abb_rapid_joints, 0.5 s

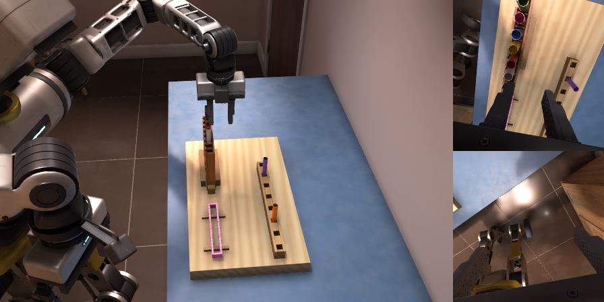R joints -16 135 37 101 -46 93 -146, 372 -279 1200, 0 0 -100, 0 -100 0, 110. L joints 125 68 -117 111 -76 91 -30, 393 319 1044, 0 0 -100, 94 34 0, 36. Torso joints 422. Base. Camera 646 -572 1754, -19 72 -66, 97 26 0
T_ROB_R: MoveAbsJ [-16.2,134.7,36.7,101.4,-45.6,92.7,-146.4], vmax, fine, tool0;
T_ROB_R: g_MoveTo 110.0;
T_ROB_L: MoveAbsJ [125.2,67.7,-117.2,111.0,-76.0,90.7,-29.7], vmax, fine, tool0;
T_ROB_L: g_MoveTo 36.2;
Set_torso [422.4];
Set_base [0.0,0.0,0.0];

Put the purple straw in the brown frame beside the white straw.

T_ROB_L: MoveAbsJ [111.5,53.9,-117.1,86.2,-76.7,81.6,-41.6], vmax, fine, tool0;
Set_base [-0.2,0.0,0.0];
